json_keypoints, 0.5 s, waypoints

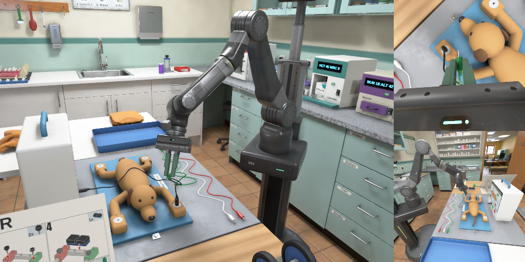R 617 -221 125, 49 12 -86, 23 -97 -1, 11. Base. Camera 1307 223 583, -83 -42 -35, -46 89 2
{"arm": {"points": [558.1, -235.5, 228.8, 613.0, -205.5, 125.2, 620.3, -235.8, 125.0]}, "base": [0.0, 0.0, 0.000]}

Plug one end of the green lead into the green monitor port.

{"arm": {"points": [596.2, -392.9, 230.5, 656.2, -403.3, 126.6, 649.5, -422.3, 126.6]}, "base": [0.1, 0.0, 0.000]}
